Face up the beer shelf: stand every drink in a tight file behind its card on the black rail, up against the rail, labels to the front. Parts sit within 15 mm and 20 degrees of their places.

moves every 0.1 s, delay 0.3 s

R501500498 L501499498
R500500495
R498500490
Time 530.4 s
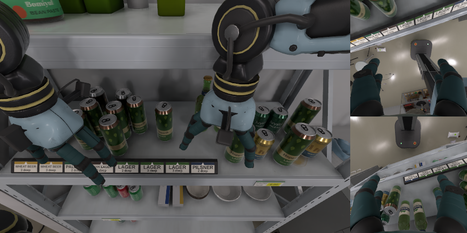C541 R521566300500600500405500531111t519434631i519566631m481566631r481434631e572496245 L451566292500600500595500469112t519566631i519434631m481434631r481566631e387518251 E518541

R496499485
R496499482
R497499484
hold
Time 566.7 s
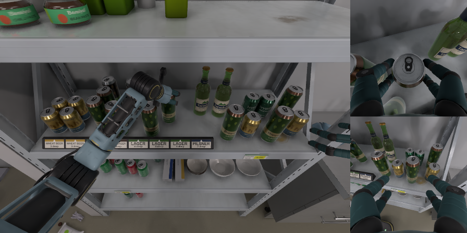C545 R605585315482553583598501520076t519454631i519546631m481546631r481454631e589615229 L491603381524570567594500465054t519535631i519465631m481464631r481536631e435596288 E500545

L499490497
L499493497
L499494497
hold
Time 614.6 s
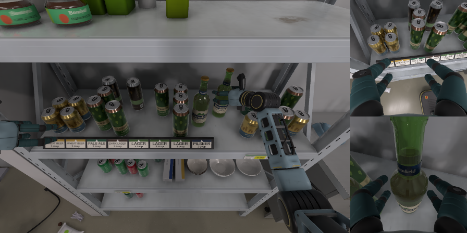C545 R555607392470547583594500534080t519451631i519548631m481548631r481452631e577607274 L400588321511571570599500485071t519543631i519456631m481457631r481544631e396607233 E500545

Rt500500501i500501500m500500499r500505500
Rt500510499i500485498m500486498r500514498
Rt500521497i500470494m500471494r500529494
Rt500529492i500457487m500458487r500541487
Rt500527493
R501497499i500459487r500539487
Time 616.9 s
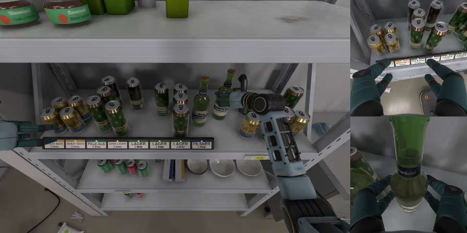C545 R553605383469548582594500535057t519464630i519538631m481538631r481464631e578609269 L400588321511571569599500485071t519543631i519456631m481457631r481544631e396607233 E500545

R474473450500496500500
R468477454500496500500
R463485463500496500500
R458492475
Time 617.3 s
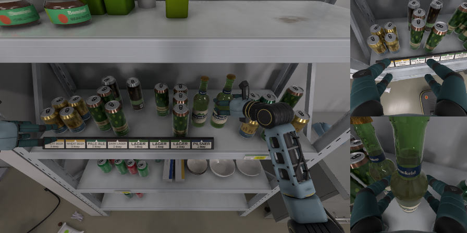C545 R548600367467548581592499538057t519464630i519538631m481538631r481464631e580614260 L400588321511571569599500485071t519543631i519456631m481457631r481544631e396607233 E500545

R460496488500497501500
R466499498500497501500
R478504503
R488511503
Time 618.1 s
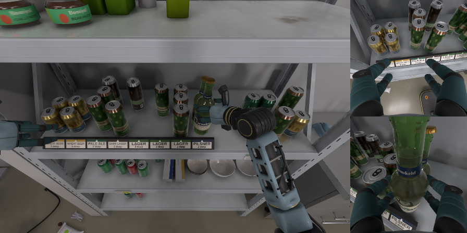C545 R528598357462549579590500543057t519464630i519538631m481538631r481464631e574617257 L400588321511571569599499485071t519543631i519456631m481457631r481544631e396607233 E500545

R501512497
hold
hold
R501499497
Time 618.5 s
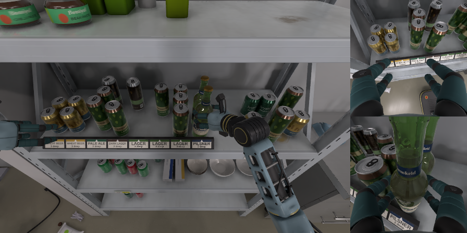C545 R527606357462548579590500543057t519464630i519538631m481538631r481464631e574618253 L400588321511571569599500485071t519543631i519456631m481457631r481544631e396607233 E500545

hold
hold
R501500499t499518497i500471494m500472494r500527494 L509499504501497500500t500504500i500497500m500496500r500503500
R501499499t500506499i500490499m500490499r500510499 L519499510501495500500
Rt500499500i500501500m500501500r500499500 L533499518500491500500i500497500r500503500
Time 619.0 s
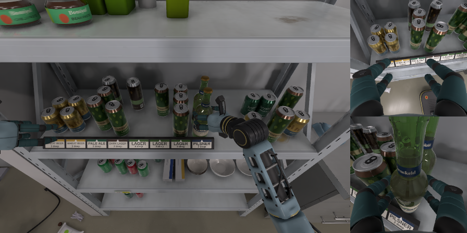C545 R527607357462548579590500543057t519464630i519538631m481538631r481464631e575618252 L400588321511571570599500485071t519543631i519456631m481457631r481544631e396607233 E500545

Rt500497500i500503500m500503500r500497500 L543499524500488500500
R501498498t500495500i500505500m500505500r500495500 L552499529500485500500
R502497497500500500500t500491500i500508500m500508500r500492500 L557499531501483500500
R505492492t500493500m500506500 L559500531501482500500
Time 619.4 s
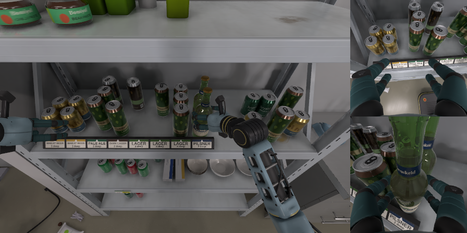C545 R527607357462548579590500543061t519462631i519540631m481539631r481462631e575618253 L407588326506571570600499493077t519547631i519454631m481453631r481546631e395606236 E500545

R509486486499500499500t500496500i500503500m500503500r500496500 L559500531501482500500
R515475476497500499500i500499500 L557499530501482500500
R520466467495500498500 L554498527501484500500
R529461461493501497500i500499500 L545497521501487500500
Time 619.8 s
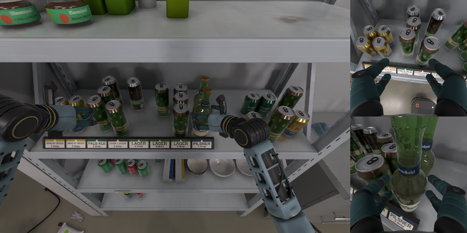C545 R528606356462549579590500543076t519454631i519547631m481546631r481455631e575618253 L425588337491571569599500513078t519547631i519453631m481453631r481546631e393601252 E500545

R538463458492503496500 L533497514501491500500
R548470461491505496500 L519497507501495500500
R555479465490507495500
R560487471489508495500
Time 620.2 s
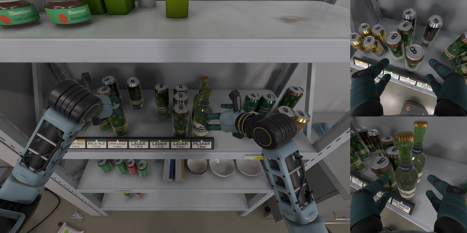C545 R535595345464554576591500543075t519454631i519546631m481546631r481455631e578617252 L441588345478571567595500531078t519547631i519453631m481453631r481547631e405599272 E500545

R564493476488509496500e526489495
R566497478490510497500e533485486 L500500499
R568499479492510497500e539483476
R568500478495510498500e534485468
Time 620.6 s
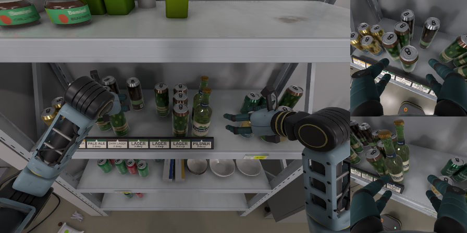C545 R554588334473563572593500536075t519454631i519546631m481546631r481455631e586615252 L444588347476571566594500534078t519547631i519453631m481453631r481547631e410599277 E500545

R568499478497510499500e521491469
R565499479499510499500
R560499480499509499500
R548500484499508499500e506497481
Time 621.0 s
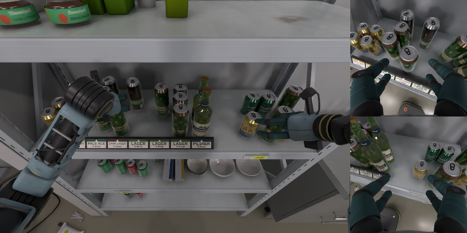C545 R577588327482570569597500525075t519454631i519546631m481546631r481455631e596610244 L444588347476571567594500534078t519547631i519453631m481453631r481547631e410599277 E500545

R535500488499506499500e510493481
R521500492e509493486
Re506495492
hold
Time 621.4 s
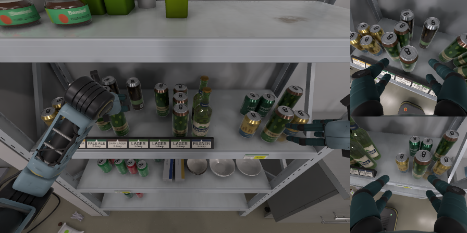C545 R594588322488570570599500517075t519454631i519546631m481546631r481455631e599610236 L444588347476571567594500534078t519547631i519453631m481453631r481547631e410599277 E500545

hold
hold
hold
hold
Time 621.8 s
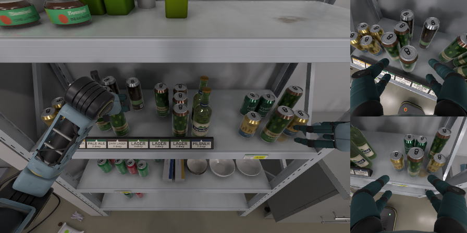C545 R600588320490571570599500514075t519454631i519546631m481546631r481455631e601608233 L444588347476571567594500534078t519547631i519453631m481453631r481547631e410599277 E500545

R499499499 L498500498
hold
R498499499
L498500499
hold
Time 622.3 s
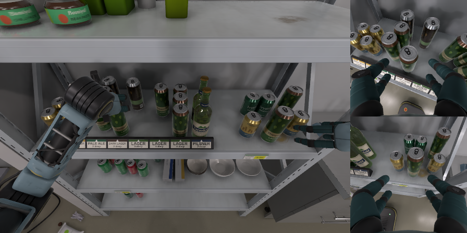C545 R600588320491571570599500514075t519454631i519546631m481546631r481455631e601608233 L444588347476571567594500534078t519547631i519453631m481453631r481547631e410599277 E500545

hold
hold
L497503505
L495508512
L491515521
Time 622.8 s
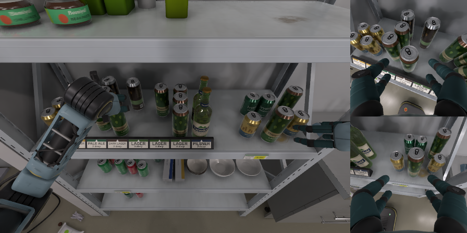C545 R599588320491571570599500514075t519454631i519546631m481546631r481455631e601608233 L443588347476571567594500534078t519547631i519453631m481453631r481547631e409599276 E500545

L489521527
L489527528
L490529525
L492527517
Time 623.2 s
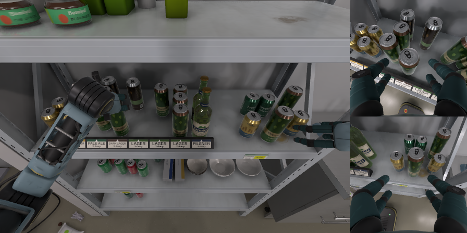C545 R599588320491571570599500514075t519454631i519546631m481546631r481455631e601608233 L442591351476571566594500534078t519547631i519453631m481453631r481547631e409599276 E500545

L495522511
L497513505
hold
L499502499
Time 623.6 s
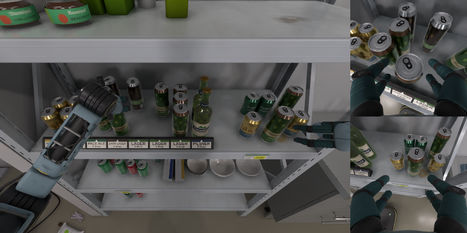C545 R599588320491571570599500514075t519454631i519546631m481546631r481455631e601608232 L439601360476571566594500534078t519547631i519453631m481453631r481547631e409601274 E500545

Le497498500
hold
hold
hold
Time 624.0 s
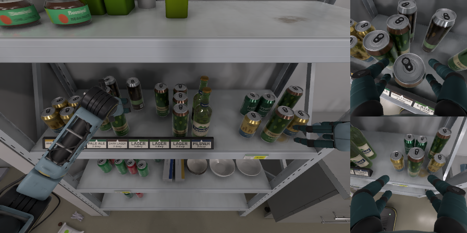C545 R599588320491571570599500514075t519454631i519546631m481546631r481455631e601608233 L438603362476571566594500534078t519547631i519453631m481453631r481547631e409602273 E500545

Lt500487500i500512500m500512500r500488500
hold
Lt500487500i500511500m500511500r500488500
Lt500495500i500504500m500505500r500495500
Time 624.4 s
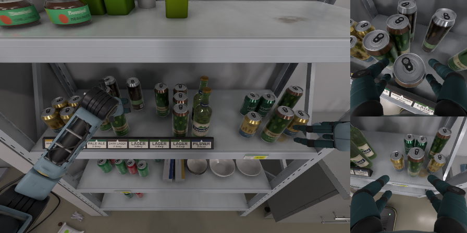C545 R599588320491571570599500514075t519454631i519546631m481546631r481455631e601608233 L438604362476571567594500534077t519547631i519453631m481453631r481546631e408601273 E500545

Lt500499500i500501500m500501500r500499500
Lt500493499i500512498m500512498r500489498
Lt500485497i500524495m500523495r500477495
Lt500480495i500531492m500530492r500470492
L499498499t500481496i500529493
L499496499500500499500
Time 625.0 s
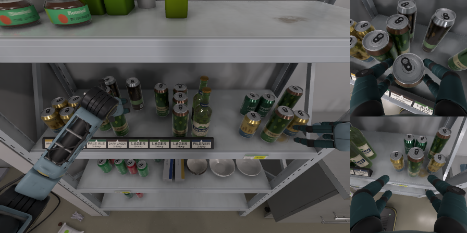C545 R599588320491571570599500514075t519454631i519546631m481546631r481455631e601608233 L438603362476571567594500534057t519536631i519463631m481463631r481537631e408601273 E500545

L499494499499500499500
L499491499499500499500
L500491498
L500493497
L500494497
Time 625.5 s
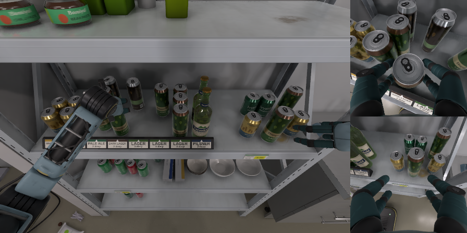C545 R599588320491571570599500514075t519454631i519546631m481546631r481455631e601608232 L438603362477571566594500534052t519534630i519465631m481465631r481535631e408601273 E500545

hold
L500497498
hold
hold
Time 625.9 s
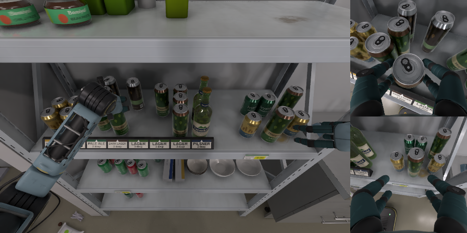C545 R599588320491571570599500514075t519454631i519546631m481546631r481455631e601608232 L438601361477572565594500534052t519534630i519465631m481465631r481535631e409600274 E500545

R500499498
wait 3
L504498498500503500500
L509498498500506500500
L513498499500509500500
L515499499500511500500
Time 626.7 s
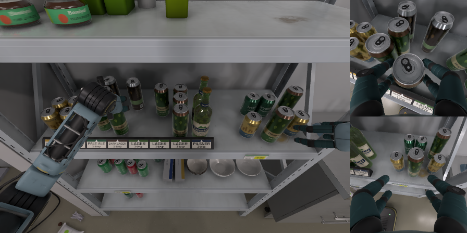C545 R600588320491571570599500514075t519454631i519546631m481546631r481455631e601608232 L438601361477572565594500534052t519534630i519465631m481465631r481535631e409600274 E500545

L517499500500512500500
L520499501500514500500
L526498504500516500500
L533498507500519499500e505497508
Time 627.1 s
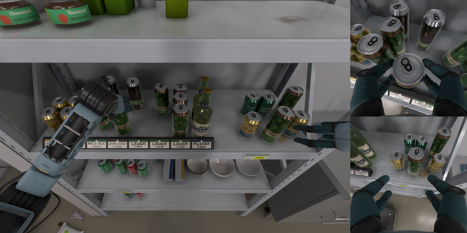C545 R600588320491571570599500514075t519454631i519546631m481546631r481455631e601608232 L442601362483572567597500525052t519534630i519465631m481465631r481535631e409600274 E500545

L539498509501521499500e508496510
L541498510501523499500e510495512
L541497510501523500500e512495512
L540497510500523500500e513494513
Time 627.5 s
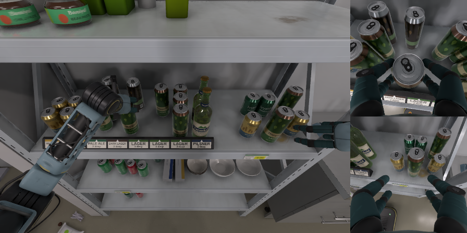C545 R600588320491571570599500514075t519454631i519546631m481546631r481455631e601608232 L451601364495573569600500507052t519534630i519465631m481465631r481535631e411600276 E500545

L539497510500523500500e513493513
L537497511500523499500e513492514
L533498512501521499500
L529497513501518499500
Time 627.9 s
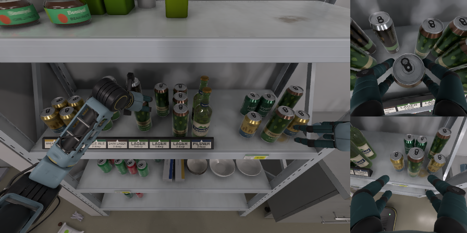C545 R600588320491571570599500514075t519454631i519546631m481546631r481455631e601608232 L465601368513572568598500481052t519534630i519465631m481465631r481535631e414599280 E500545

L522499511501514499500
L515501508501510499500
L508504503
L503506500
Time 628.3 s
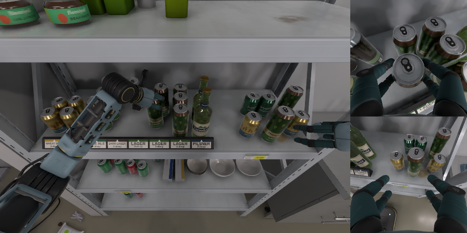C545 R599588320491571570599500514075t519454631i519546631m481546631r481455631e601608232 L478601372529573562591500458052t519534630i519465631m481465631r481535631e419596284 E500545

L500505499500501500500
hold
hold
hold
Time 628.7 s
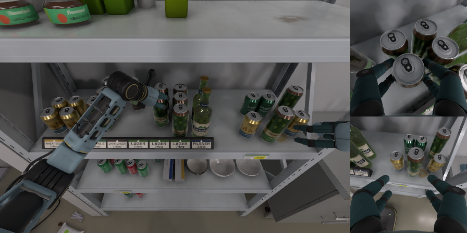C545 R599588320491571570599500514075t519454631i519546631m481546631r481455631e601608232 L482603375535572560587500450052t519534630i519465631m481465631r481535631e421595285 E500545

hold
Lt500491499i500515498m500515498r500485498
Lt499500500i500501500m500500501r500499500
Lt500502500i500498500m500498500r500502500
L498499499t500504500i500496500m500496500r500504500
